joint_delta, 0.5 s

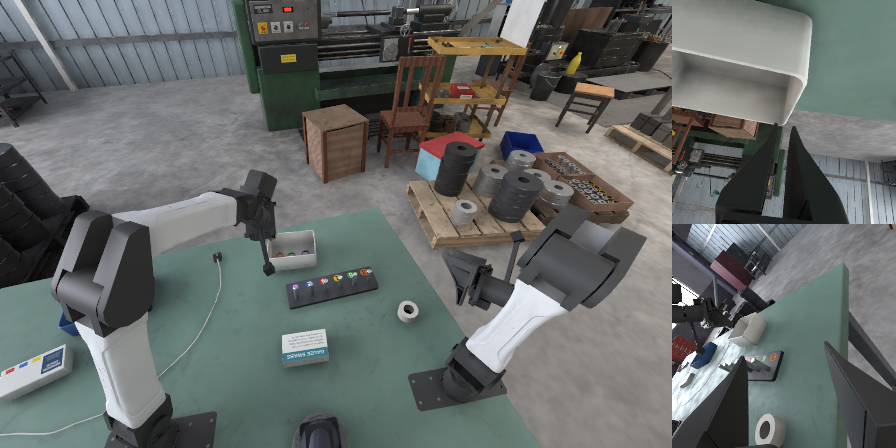R joints -60 7 142 67 15 86, 305 -373 990, 76 61 -20, 44 -73 -53, 75. L joints 30 20 95 29 107 23, 481 94 944, 63 -3 -78, 3 100 -1, 14. Camera -79 -14 1510, 72 -12 -69, -16 -99 0

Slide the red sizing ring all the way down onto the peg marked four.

L516643216772478543500
